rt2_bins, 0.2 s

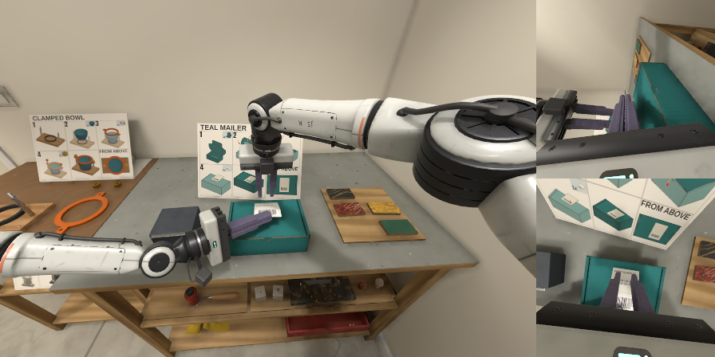R 583 77 152, 20 4 -98, 21 -98 0, 24. L 501 65 133, 65 -76 -11, -21 -4 -98, 0. Base. Head 8 36. Camera 157 12 514, 80 11 -59, 13 -99 0

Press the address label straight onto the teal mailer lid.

0 128 128 113 128 128 128 207 129 129 120 128 128 128 254 128 128 128 128 128
